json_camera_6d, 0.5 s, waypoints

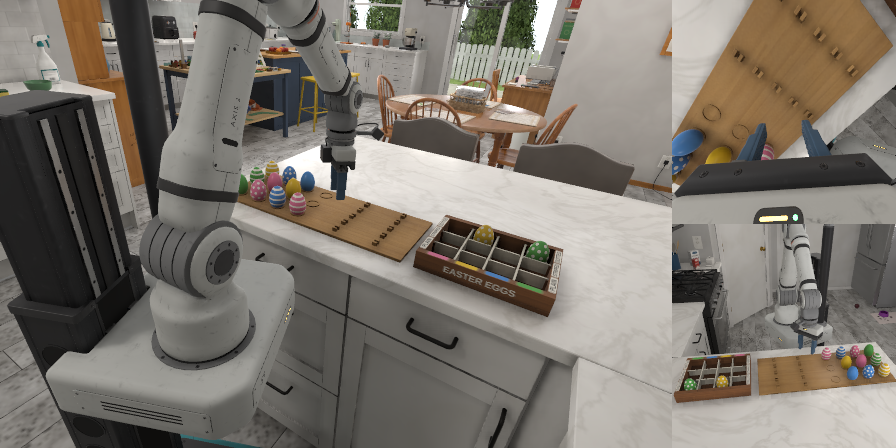R 4 -85 940, -6 88 48, 23 48 -85, 50. Base. Camera 475, 6 -87 -48
{"arm": {"position": [0.004, -0.085, 0.940], "rotation": [0.971, -0.063, 0.231, 0.233, 0.479, -0.847], "gripper": 0.050}, "base": [0.000, 0.000, 0.000]}

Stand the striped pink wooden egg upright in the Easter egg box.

{"arm": {"position": [-0.097, -0.105, 0.962], "rotation": [0.970, -0.059, 0.235, 0.234, 0.482, -0.845], "gripper": 0.050}, "base": [0.000, 0.000, 0.000]}
